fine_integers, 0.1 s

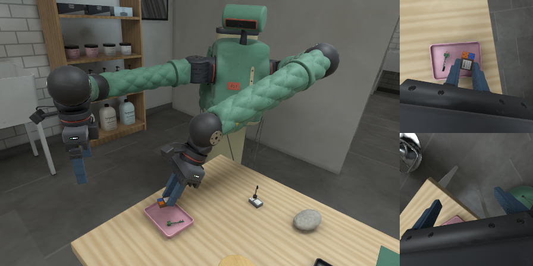R 867 -568 129, 0 0 -100, -97 -24 0, 110. L 902 -348 52, 17 -42 -89, -93 -38 0, 24. Camera 1410 -323 499, -89 8 -44, 6 100 6
86679,-56770,12876,-24729,19371,43,11000,90172,-34777,5209,23422,-15741,5688,2374

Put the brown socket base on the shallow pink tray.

86756,-56644,12861,-24725,19362,47,11000,90289,-34600,5211,23412,-15736,5679,1
